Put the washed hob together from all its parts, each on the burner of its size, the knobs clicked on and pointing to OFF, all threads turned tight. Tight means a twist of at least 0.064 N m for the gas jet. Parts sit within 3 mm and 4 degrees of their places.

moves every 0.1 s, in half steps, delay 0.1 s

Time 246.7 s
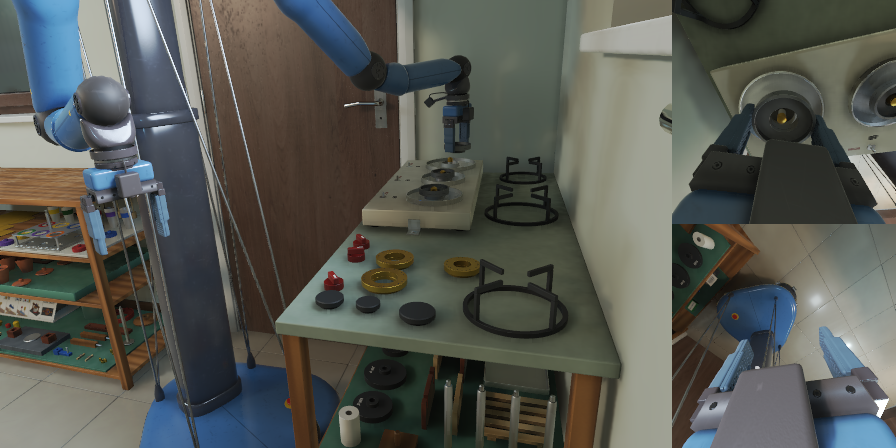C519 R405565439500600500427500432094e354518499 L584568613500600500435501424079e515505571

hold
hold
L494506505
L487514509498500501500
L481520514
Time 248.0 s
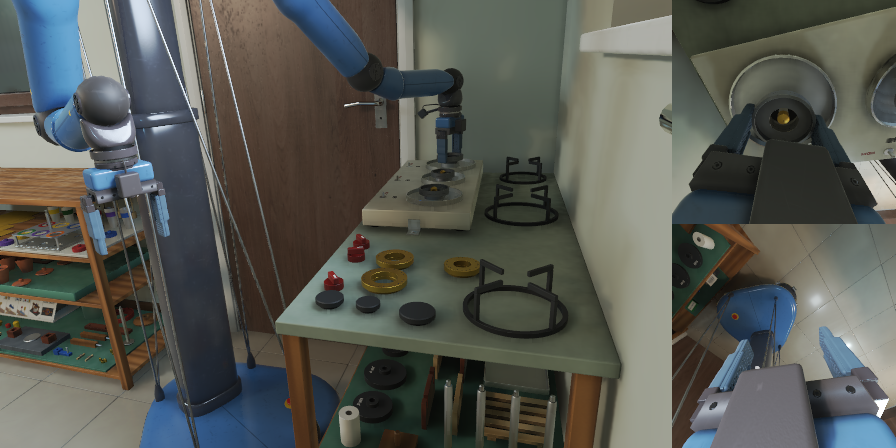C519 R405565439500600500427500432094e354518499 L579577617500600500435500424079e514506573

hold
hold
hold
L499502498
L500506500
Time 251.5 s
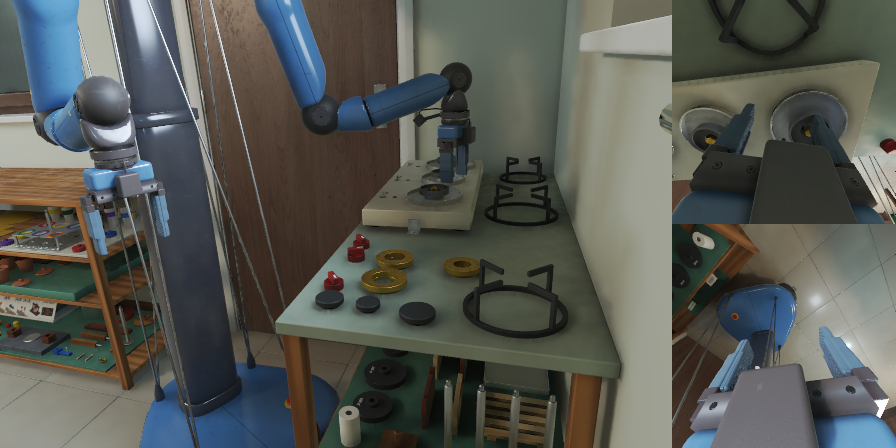C519 R405565439500600500427500432094e353518499 L563572536500600500442500419079e485527537

L482510397500496500500
L480512398
L480512398498498501500
L481512400498498501500
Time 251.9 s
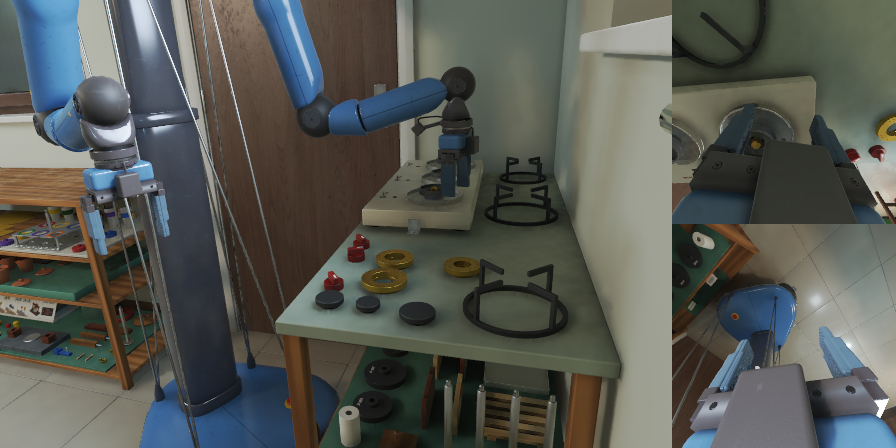C519 R405565439500600500427500432094e353518499 L559574512500600500443500418079e483528532

L482512397497496500500
L482512397
L482512397500498500500
L482512397500496500500
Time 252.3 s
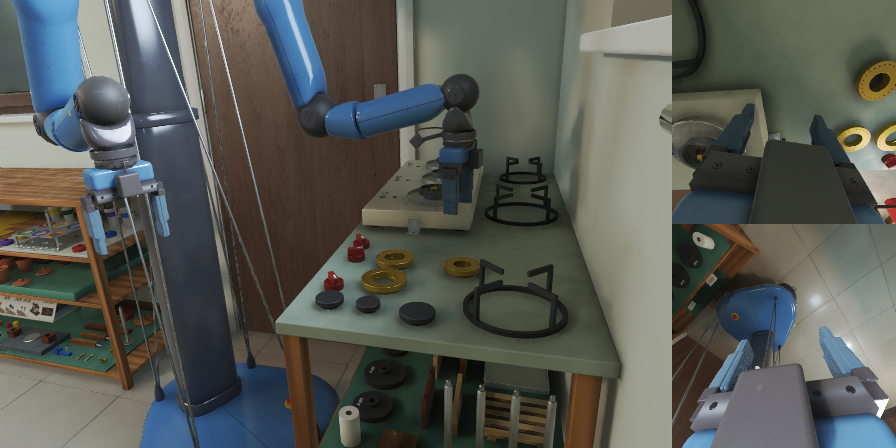C519 R405565439500600500427500432094e353518499 L555577490500600500445500416079e484527527

L481512400
L482510401498498501500
L482510404498498501500
L485514419497498500500
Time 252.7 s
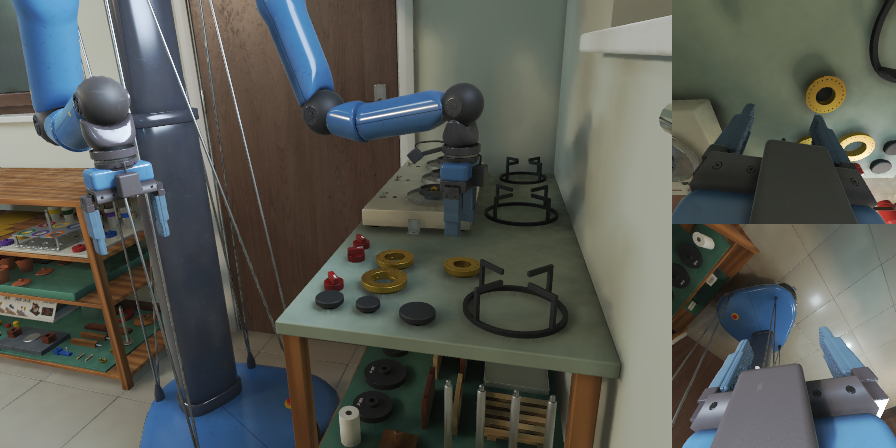C519 R405565439500600500427500432094e353518499 L550579467500600500447500415079e488524517

L488518439497498500500
L493518463
L498514484
L499508496500500500500
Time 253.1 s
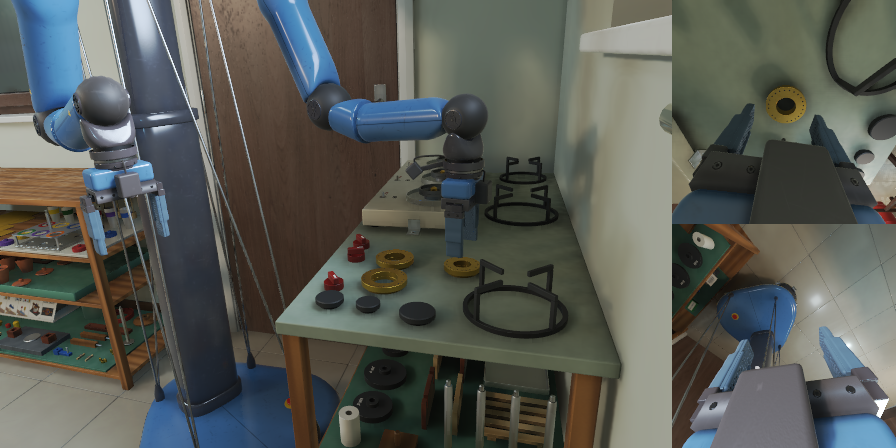C519 R405565439500600500427500432094e353518499 L548584453500600499448500414079e491521509

L500502500
hold
hold
L500510500
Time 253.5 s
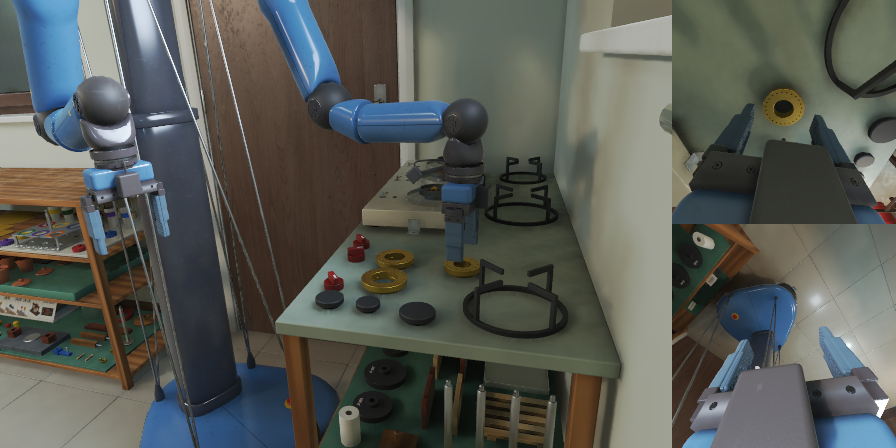C519 R405565439500600500427500432094e354518499 L548584453500600500448500414079e491520509

L498520501
L498528501
L500532500
L500528500
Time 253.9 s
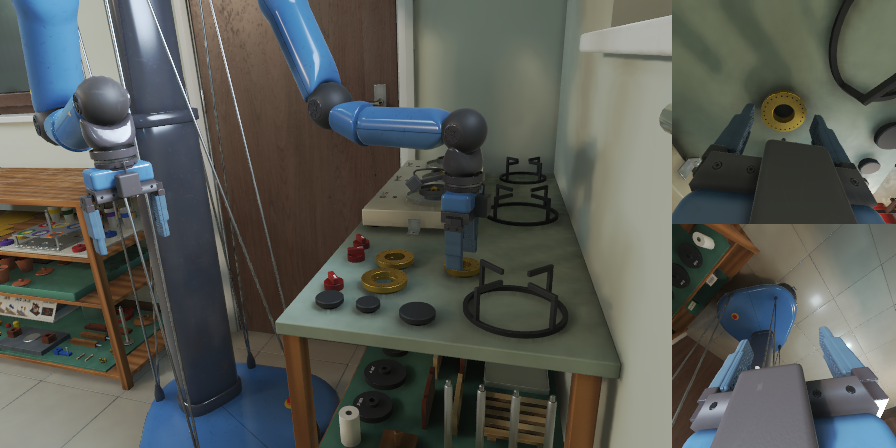C519 R405565439500600500427500432094e354518499 L547589453500600500448500414079e491520509

L500522500
L498512501
hold
hold
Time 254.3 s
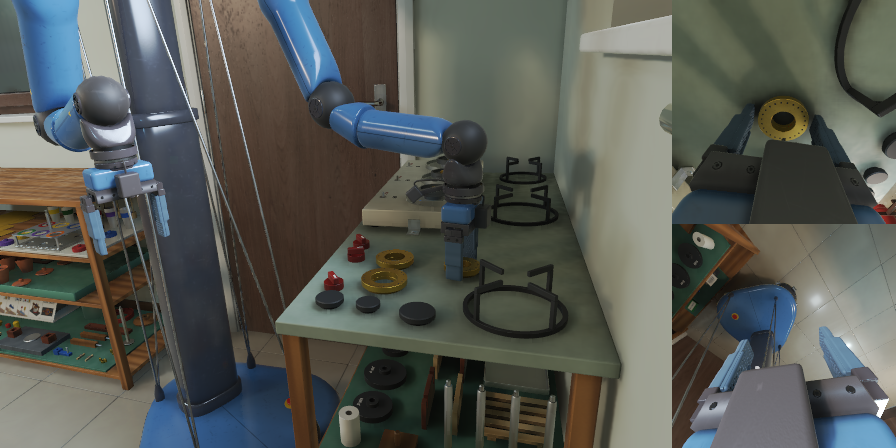C519 R405565439500600500427500432094e354518499 L547593453500600500448500414079e492520508

L500500500500500500460
L500500500500500500460
L500500500500500500460
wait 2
L500498500500500500460
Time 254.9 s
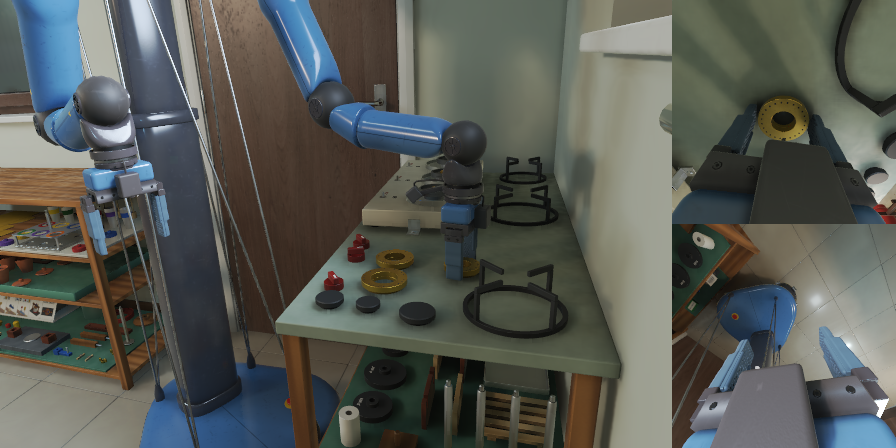C519 R405565439500600500427500432094e354518499 L547594453500600500448500414066e492520508

L500498500500500500490
L500498500500500500490
L500498500500500500490
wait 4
L502488506
L505476516
L508470541
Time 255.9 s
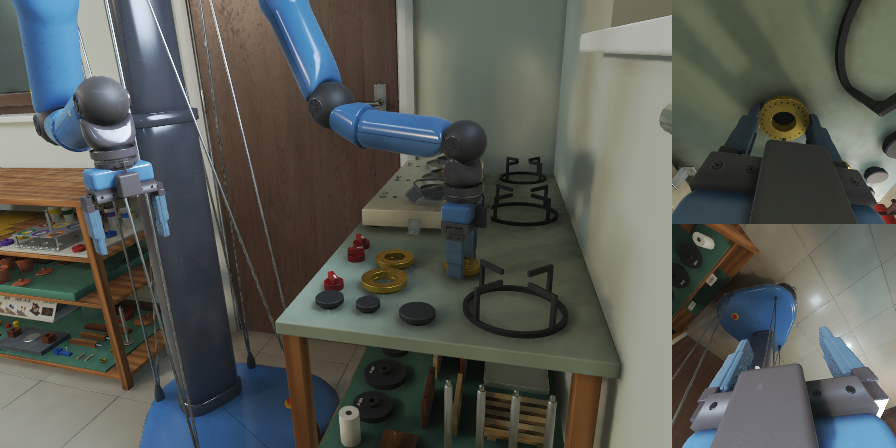C519 R405565439500600500427500432094e354518499 L548593453500600500448500414064e492520509

L511466569
L515464588
L518466596
L518468599
